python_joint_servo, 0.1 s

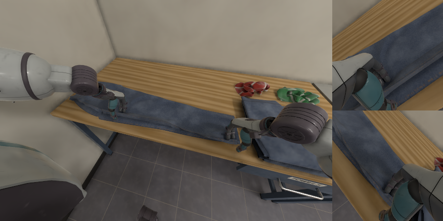R joints 90 59 -69 131 60 -77 39, 557 -162 832, -21 -12 -97, 84 49 -24, 50, tips 21 23 153, 30 93 155, 6 93 154. L joints 57 101 -47 136 61 -56 60, 464 434 835, -26 -4 -97, -95 -17 26, 51, tips 22 -22 153, 30 -94 155, 5 -93 155. Torso joints 373. Base. Head 25 50. Camera 224 33 1318, 58 27 -77, 42 -91 0
right.servo_j([1.577, 1.038, -1.204, 2.293, 1.049, -1.345, 0.679])
right.gripper.move(0.050)
right.move_thumb(0.021, 0.023, 0.153)
right.move_index(0.030, 0.093, 0.155)
right.move_middle(0.006, 0.093, 0.154)
left.servo_j([1.001, 1.770, -0.818, 2.379, 1.072, -0.978, 1.056])
left.gripper.move(0.051)
left.move_thumb(0.022, -0.022, 0.153)
left.move_index(0.030, -0.094, 0.155)
left.move_middle(0.005, -0.093, 0.155)
torso.move(0.373)
base.move(0.000, 0.000, 0.000)
head.move(0.438, 0.873)

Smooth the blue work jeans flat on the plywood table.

right.servo_j([1.576, 1.035, -1.208, 2.288, 1.049, -1.349, 0.678])
right.gripper.move(0.052)
right.move_index(0.030, 0.096, 0.155)
right.move_middle(0.005, 0.094, 0.155)
left.servo_j([0.998, 1.794, -0.833, 2.399, 1.066, -0.958, 1.071])
left.gripper.move(0.050)
left.move_index(0.030, -0.093, 0.155)
left.move_middle(0.005, -0.092, 0.155)
